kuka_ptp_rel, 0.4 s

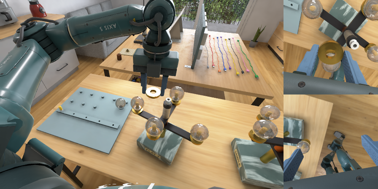R joints 161 85 -133 109 -76 115 -103, 330 -441 371, -1 -1 -100, -78 -62 1, 110. L joints 94 43 -77 112 -81 104 87, 406 159 303, -1 0 -100, 29 -96 0, 45. Torso joints 443. Base. Head 28 42. Camera 103 39 577, 66 35 -67, 47 -88 0

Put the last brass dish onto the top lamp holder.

R: PTP_REL {A1 -0.02, A2 0.01, A3 -0.02, A4 -0.05, A5 -0.03, A6 -0.02, A7 -0.07}
L: PTP_REL {A1 0.36, A2 -1.48, A3 0.04, A4 -0.48, A5 0.18, A6 0.15, A7 1.36}
L: GRIP(37.1)
